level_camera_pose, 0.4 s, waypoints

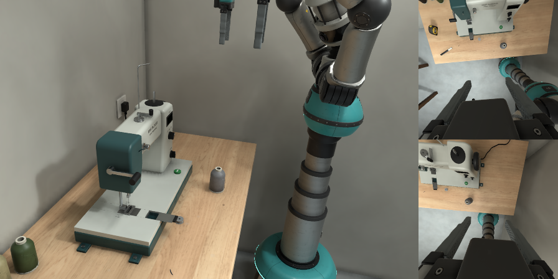R 63 188 1201, 0 100 0, 21 0 98, 80. L 133 135 870, 0 100 0, 21 0 98, 80. Camera 1492, 3 43 90, 100 -6 0
R516547550500600500521500598080 L533534467500600500521500598080

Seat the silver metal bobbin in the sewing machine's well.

L534536466
